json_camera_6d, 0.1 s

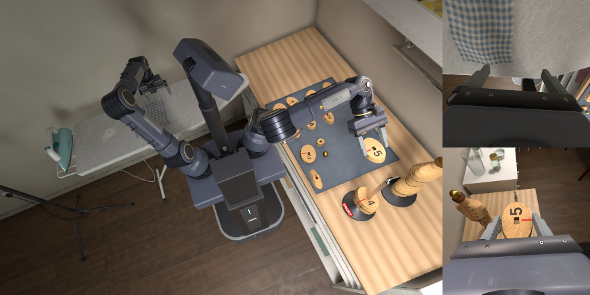R 530 2 867, 37 91 19, -92 38 0, 67. L -324 -266 1301, 19 45 87, 93 -36 -1, 110. Base. Camera 1260, -19 -45 -87
{"right": {"position": [0.530, 0.002, 0.867], "rotation": [0.070, 0.177, -0.982, -0.925, 0.380, 0.003], "gripper": 0.067}, "left": {"position": [-0.324, -0.266, 1.301], "rotation": [-0.311, -0.817, 0.486, 0.932, -0.362, -0.013], "gripper": 0.110}, "base": [0.000, 0.000, 0.000]}

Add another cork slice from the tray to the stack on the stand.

{"right": {"position": [0.533, 0.010, 0.864], "rotation": [0.069, 0.178, -0.982, -0.925, 0.380, 0.004], "gripper": 0.062}, "left": {"position": [-0.325, -0.265, 1.301], "rotation": [-0.311, -0.817, 0.485, 0.932, -0.362, -0.013], "gripper": 0.110}, "base": [0.000, 0.000, 0.000]}
